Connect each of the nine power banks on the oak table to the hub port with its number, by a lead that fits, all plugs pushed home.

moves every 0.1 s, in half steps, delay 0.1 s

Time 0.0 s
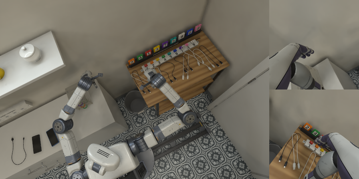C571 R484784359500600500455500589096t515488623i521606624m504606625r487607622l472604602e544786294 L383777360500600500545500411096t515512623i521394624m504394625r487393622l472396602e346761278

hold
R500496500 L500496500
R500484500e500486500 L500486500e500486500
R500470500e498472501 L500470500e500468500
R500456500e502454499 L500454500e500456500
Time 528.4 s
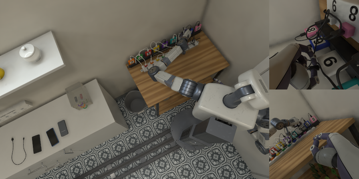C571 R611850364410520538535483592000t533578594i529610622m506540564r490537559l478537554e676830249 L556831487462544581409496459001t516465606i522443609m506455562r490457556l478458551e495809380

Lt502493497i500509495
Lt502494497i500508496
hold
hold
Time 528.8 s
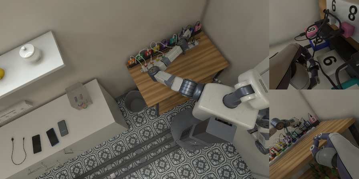C571 R611850364410520538535483592000t533578594i529610622m506540564r490537559l478537554e676830249 L556831487462544581409496459002t517466607i518443609m506455562r490457556l478458551e495809380

hold
hold
hold
hold
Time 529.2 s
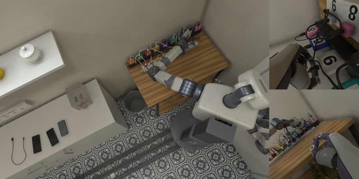C571 R611850364410520538535483592000t533578594i529610622m506540564r490537559l478537554e676830249 L556831487462544581409496459003t517467607i518443609m506455562r490457556l478458551e495809380

hold
Lt501492496
Lt501491496i502509495
L500504500t501490495
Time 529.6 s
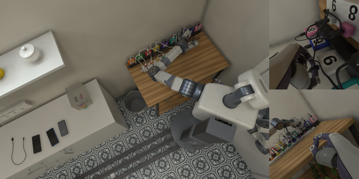C571 R611850364410520538535483592000t533578594i529610622m506540564r490537559l478537554e676830249 L556831487462544581409496459003t517466607i518443609m506455562r490457556l478458551e495809380

L498508501
L497512500
L497516500t502489494i502511493
L497514500t502487493i502513492
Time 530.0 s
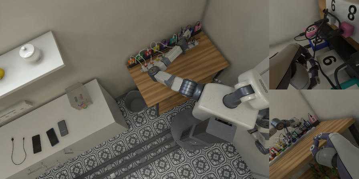C571 R611850364410520538535483592000t533578594i529610622m506540564r490537559l478537554e676830249 L556832487462543581409496459003t517466607i519443609m506455562r490457556l478458551e495809380

L497514500t502485492i502514491
Lt502484491i501515490
Lt503482490i502517489
Lt503481489i504518488
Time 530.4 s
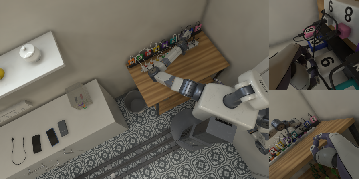C571 R611850363410520538535483592000t533578594i529610622m506540564r490537559l478537554e676830249 L556833487462543582409497459002t516466607i519443609m506455562r490457556l478458551e495810380

hold
hold
L497508500
L499508498
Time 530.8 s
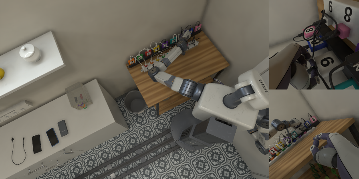C571 R611850363410520538535483592000t533578594i529610622m506540564r490537559l478537554e676830249 L556833487462543582409497459002t516466607i518443609m506455562r490457556l478458551e495810380

hold
L499508498
hold
hold
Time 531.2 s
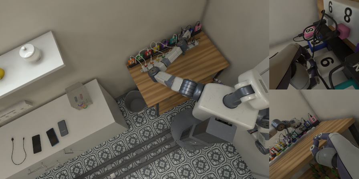C571 R611850364410520538535483592000t533578594i529610622m506540564r490537559l478537554e676830249 L556833486462543582409497459002t516466607i518443609m506455562r490457556l478458551e495810379

L500508500
hold
hold
L500508497
hold
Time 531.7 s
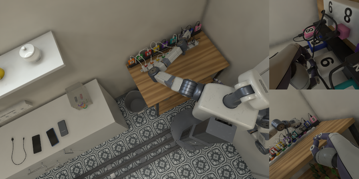C571 R611850363410520538535483592000t533578594i529610622m506540564r490537559l478537554e676830249 L556833486462543582409497459002t516466607i518443609m506455562r490457556l478458551e496810379

L502508496
L502508496
hold
L500508497
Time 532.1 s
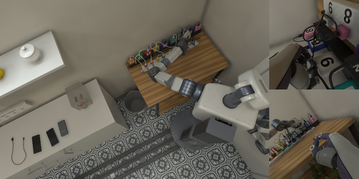C571 R611850364410520538535483592000t533578594i529610622m506540564r490537559l478537554e676830249 L557833486462543582409497459002t516466607i518443609m506455562r490457556l478458551e496810379

hold
hold
L499504498
L498502501
L498498501
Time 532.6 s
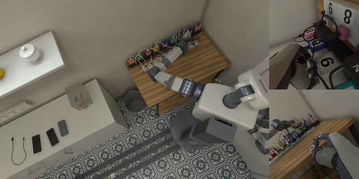C571 R611850364410520538535483592000t533578594i529610622m506540564r490537559l478537554e676830249 L557833486462543581409497459002t516466607i518443609m506455562r490457556l478458551e495810379

L498492501
L500486500
L500482500t504483490i504517489
L500488500t503488493i503513492r500500499
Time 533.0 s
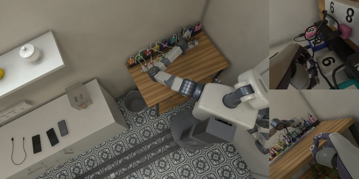C571 R611850364410520538535483592000t533578594i529610622m506540564r490537559l478537554e676830249 L556832486462544581409496459002t516466607i518443609m506455562r490457556l478458551e495809380

L500494500t502490495i502510494
Lt502490495
hold
hold
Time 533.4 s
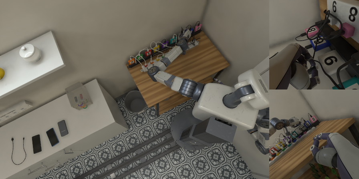C571 R611850364410520538535483592000t533578594i529610622m506540564r490537559l478537554e676830249 L556830486462544581409496459003t517466607i518443609m506455562r490457555l478458551e495809380

hold
L503478495497498497500
L509456485495496494500
L522446464490496485500
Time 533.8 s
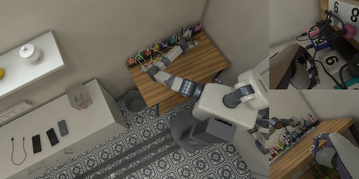C571 R611850364410520538535483592000t533578594i529610622m506540564r490537559l478537554e676830249 L557828485461545581409497458003t517466608i518443609m506455562r490457555l478458550e495808380

L536460440485498476500
L548476422482504468500
L551492414478510464500
L554502415477518459500
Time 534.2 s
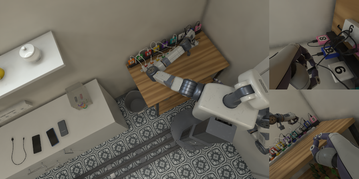C571 R611850364410520538535483592000t533578594i529610622m506540564r490537559l478537554e676830249 L564821473471558576409508459003t517466608i518443609m506455562r490457555l478458550e492807380

L557508415473522457500t502488493i503511493
L560516422469520458500t502486492i503513492
L564522430466516461500t502485491i501514491
L568528442461508465500t502484491i499515490
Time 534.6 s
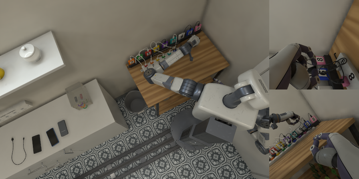C571 R611850364410520538535483592000t533578594i529610622m506540564r490537559l478537554e676830249 L577824456499576564409527467002t516466607i521444609m506455562r490457555l478458550e487806375

L568534450458502470500i502515490
L570534456454490475500t504489494i501510493
L568536457452478480500t504490495i501509495
L571536457450464484500
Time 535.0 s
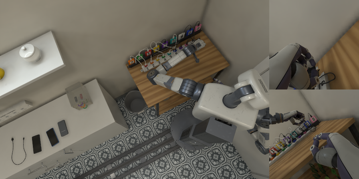C571 R611850364410520538535483592000t533578594i529610622m506540564r490537559l478537554e676830249 L591831445515590540416533456002t516466607i520444609m506455562r490457555l478458550e493812375

L571538457450456486500
L572536459450448486500
L571538457452442485500
L566542454457442486500
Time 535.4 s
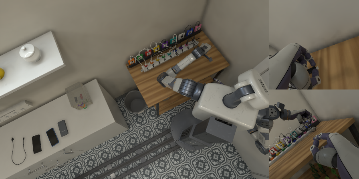C571 R611850364410520538535483592000t533578594i529610622m506540564r490537559l478537554e676830249 L605839436517598512438520424003t518467608i518444609m506455562r490457555l478458550e512826374

L557548453463448486500t500488493i502511493
L545552453471460487500t500489494i502510494
L531552456480472488500t500490494i502509494
L521550460487482490500
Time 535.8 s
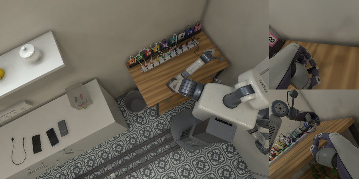C571 R611850364410520538535483592000t533578594i529610622m506540564r490537559l478537554e676830249 L616848426525597496467504406003t518467608i518444609m506455562r490457555l478458550e531836366

L515542467491490492500
L508526481
L503510495497498497500
hold
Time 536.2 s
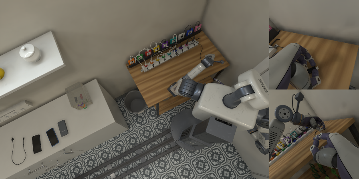C571 R611850364410520538535483592000t533578594i529610622m506540564r490537559l478537554e676830249 L619855420530595492474500404003t518467607i518444609m506455562r490457555l478458550e533840357

L500500500500500500500
hold
hold
B497502500
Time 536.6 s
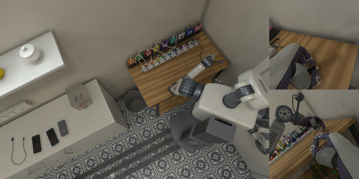C571 R611850364410520538535483592000t533578594i529610622m506540564r490537559l478537554e676830249 L619855420530595492474500403003t518467607i518444609m506455562r490457555l478458550e533840357

B488510500
B475520500
B463528500
B458533500
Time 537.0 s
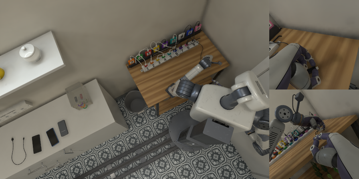C571 R604851360410520538535484592000t533578594i529610622m506540564r490537559l478537554e671830246 L612856417529595492474500404003t518467607i518444609m506455562r490457555l478458550e528840354

B458534500
B463529500
B473521500
B487511500
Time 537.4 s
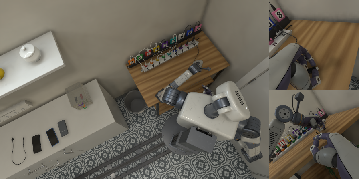C571 R584850350410521538535483592000t533578594i529610622m506540564r490537559l478537554e651830236 L592855407530595492474500403003t517467607i518444609m506455562r490457555l478458550e508840344

hold
hold
hold
hold
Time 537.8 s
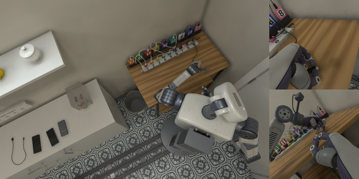C571 R583850349410520538535483592000t533578594i529610622m506540564r490537559l478537554e647830234 L591855406530595492474500403003t517467607i518444609m506455562r490457555l478458550e504840343

hold
hold
hold
L501508502
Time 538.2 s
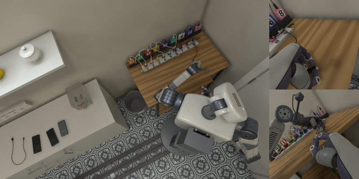C571 R582850349410520538535483592000t533578594i529610622m506540564r490537559l478537554e647830235 L590855406530595492474500403003t517467607i518444609m506455562r490457555l478458550e505840343

L500514500
L499518498
L500516500
L500514500
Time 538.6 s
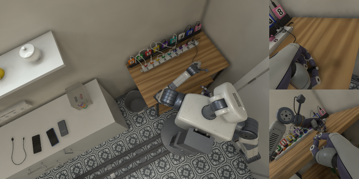C571 R582850349410520538535483592000t533578594i529610622m506540564r490537559l478537554e647830235 L590857406530595492474500404003t517467607i518444609m506455562r490457555l478458550e504840342

L500510500
L500506500
hold
Lt500488493i502511494
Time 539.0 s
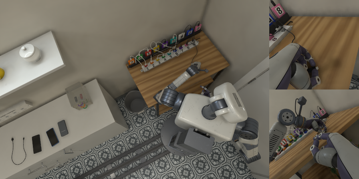C571 R582850349410520538535483592000t533578594i529610622m506540564r490537559l478537554e647830235 L590859406530595492474500404003t517467607i518443609m506455562r490457555l478458550e504840341

Lt501486492i503512493
Lt501484491i503514492
Lt500492496i501507496
Lt501500500i500501500
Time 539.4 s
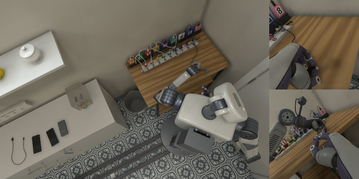C571 R582850349410520538535483592000t533578594i529610622m506540564r490537559l478537554e647830235 L590859406530595492474500403003t517467607i518443609m506455562r490457555l478458550e504840341

L500502500499500498500t500502500i500498500
Lt500503500i500497500
L498496501498500494500
L496490501497500490500t500499500i500496500m500501503r500502502l500501502
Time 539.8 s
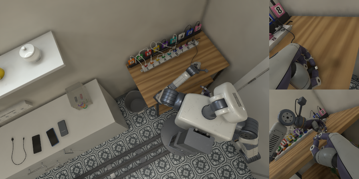C571 R582850349410520538535483592000t533578594i529610622m506540564r490537559l478537554e647830235 L590859406531595491474500404006t517469607i518441609m506455562r490457555l478458550e504840341

L490486503496500485500i500498499m500502507r500501503l500501503
L481486505495500481500m500501508r500502507l501502506
L479490506496500483500m500501507l501501504
Lm500500505r500501503
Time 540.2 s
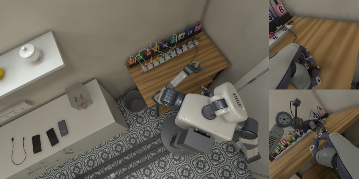C571 R582850349410520538535483592000t533578594i529610622m506540564r490537559l478537554e647830235 L588857407540591489474500403005t517467607i518439608m506457570r490459560l478460555e501840340

Lr500500502l500500502
Lm500500502r500500502
hold
L499500498500498500500r500500502l500500502
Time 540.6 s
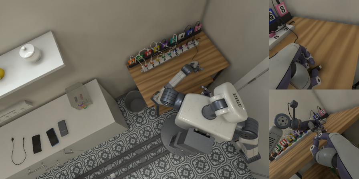C571 R582850349410520538535483592000t533578594i529610622m506540564r490537559l478537554e647830235 L587856407543590488474500404005t518467607i518439608m506457574r490459564l478460557e498840339

L495502491509492498500r500500502
L493504485517486496500
L494508477523482497500
L497506477523482497500l501501501
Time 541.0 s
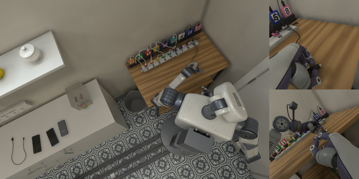C571 R582850349410520538535483592000t533578594i529610622m506540564r490537559l478537554e647830235 L586857405545589498480507402005t518467607i518439608m506457574r490459566l478460559e498841334

L500508482519484498500
L501508492513488497500
L502508499
L501508504
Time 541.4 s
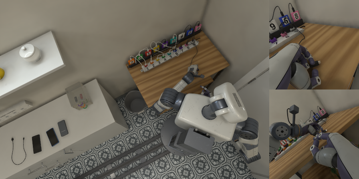C571 R582850349410520538535483592000t533578594i529610622m506540564r490537559l478537554e647830235 L586858403546588512490519402004t518467607i518439608m506457574r490460566l479461560e500843322

L501508507
L500510510i499500501
L500510510
L501510507
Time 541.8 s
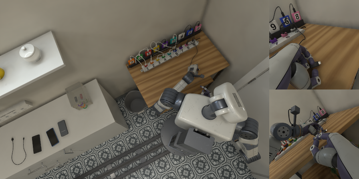C571 R582850349410520538535483592000t533578594i529610622m506540564r490537559l478537554e647830235 L587858404546588513490520402004t518467607i518439607m506457574r490460566l479461560e500843321

L501506504500500500500
hold
hold
hold
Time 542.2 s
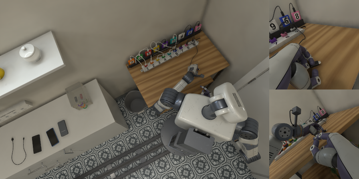C571 R582850349410520538535483592000t533578594i529610622m506540564r490537559l478537554e647830235 L587859405546588513490520402004t518467607i518440607m506457574r490460566l479461560e500843322

hold
R502500506502502499500
R509500514503506495500
R514498527506510488500
R520498538507512484500
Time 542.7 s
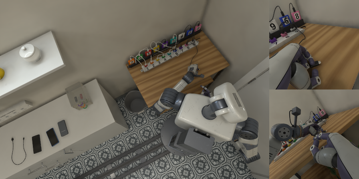C571 R583850350411521540536482591000t533578594i529610622m506540564r490537559l478537554e646831235 L587859405546588513490520402004t518467607i518440607m506457574r490460566l479461560e500843322

R525496547509516480500 Li499499501
R533498553508520475500
R538498559509522470500 Li499498502
R543500565508522465500e492518538
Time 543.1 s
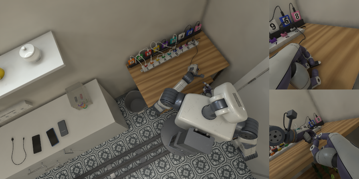C571 R587850358417529548542473587000t533578594i529610622m506540564r490537559l478537554e645833238 L587859405546588513490520402004t518467607i518440607m506457574r490460566l479461560e500843322

R546502569504524461500e485520538
R546504569499522457500e480520542
R544502567496520454500e480520545
R542506564493516454500e478520549
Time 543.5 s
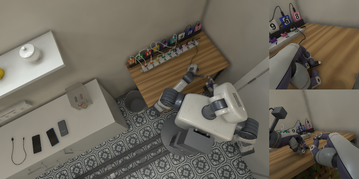C571 R598851372437547562546458578000t533578594i529610622m506540564r490537559l478537554e643837246 L587859405546588513490520402004t517467607i518440608m506457574r490460566l479461560e500843322

R538506559489512455500e479518550
R533506553485506453500e479516553
R525504547483500454500e479514553 Li499498501
R516504539482494456500e479512553
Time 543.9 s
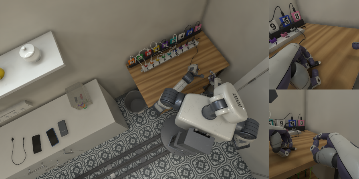C571 R606853384460567562538450578000t533578594i529610622m506540564r490537559l478537554e639840256 L587859405546588513490520402004t517467607i518440608m506457574r490460566l479461560e500843322

R509502534481488458500e480510555
R502500527480482460500e482508554
R493498523482478463500e482506551
R490494519485474466500e482504548
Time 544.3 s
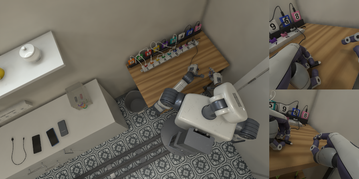C571 R609854391477583551518453586000t533578594i529610622m506540564r490537559l478537554e636842266 L587859405546588513490520402004t517467607i518439608m506457574r490460566l479461560e501843322

R486492514486472470500e484502544
R485490510488472473500e487500541
R484488508491472476500e488500536
R485490507495474481500e490500532
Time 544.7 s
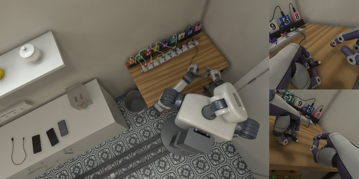C571 R607853393487591540496459591000t533578594i529610622m506540564r490537559l478537554e633843276 L587859405546588513490520402004t517467607i518439608m506457574r490460566l479461560e501843322

R487490506496478485500e492500525
R491492502497482490500e494498518
R493492501498488494500e496498514
R496496501499494496500
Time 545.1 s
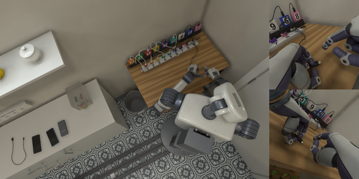C571 R604851394492594534476465590000t533578594i529610622m506540564r490537559l478537554e631843281 L587859405546588513490520402004t517467607i518439608m506457574r490460566l479461560e501843322

hold
R500500500500500500500
hold
hold
